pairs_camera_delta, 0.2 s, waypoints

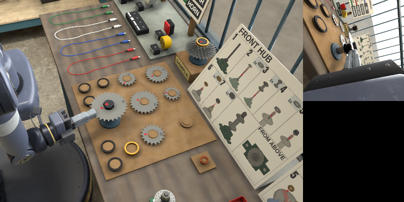R -183 40 927, 82 -41 40, 6 -63 -77, 2. Base. Camera 828, 7 -63 -77

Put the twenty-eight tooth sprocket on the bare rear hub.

position x=-1 y=+8 z=+10 rotation rx=+0.1 ry=+0.1 rz=-0.1 grip=-2 | base forward=+0 left=+0 turn_left=+0.0
